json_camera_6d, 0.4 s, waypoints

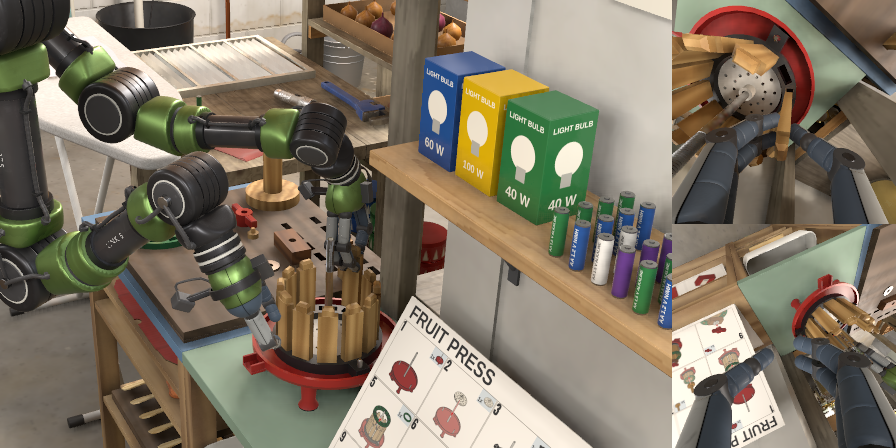R -88 137 1350, 30 58 76, -29 -70 65, 22, tips 0 -20 145, 12 19 147, -12 19 146. L 27 58 1653, 8 95 32, 51 -31 80, 7, tips 0 12 144, 12 -12 146, -12 -12 146. Base. Camera 1773, 3 -89 -46
{"right": {"position": [-0.088, 0.137, 1.350], "rotation": [-0.907, 0.419, 0.042, -0.292, -0.698, 0.654], "gripper": 0.022, "thumb": [0.000, -0.020, 0.145], "index": [0.012, 0.019, 0.147], "middle": [-0.012, 0.019, 0.146]}, "left": {"position": [0.027, 0.058, 1.653], "rotation": [-0.855, -0.101, 0.509, 0.513, -0.308, 0.801], "gripper": 0.007, "thumb": [0.000, 0.012, 0.144], "index": [0.012, -0.012, 0.146], "middle": [-0.012, -0.012, 0.146]}, "base": [0.000, 0.000, 0.000]}

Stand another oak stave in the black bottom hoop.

{"right": {"position": [-0.088, 0.137, 1.351], "rotation": [-0.907, 0.420, 0.042, -0.292, -0.698, 0.654], "gripper": 0.022, "thumb": [0.000, -0.020, 0.145], "index": [0.012, 0.018, 0.147], "middle": [-0.012, 0.018, 0.146]}, "left": {"position": [0.026, 0.077, 1.663], "rotation": [-0.861, -0.089, 0.500, 0.501, -0.317, 0.806], "gripper": 0.000, "thumb": [0.000, -0.002, 0.138], "index": [0.012, 0.001, 0.141], "middle": [-0.012, 0.000, 0.141]}, "base": [0.000, 0.000, 0.000]}
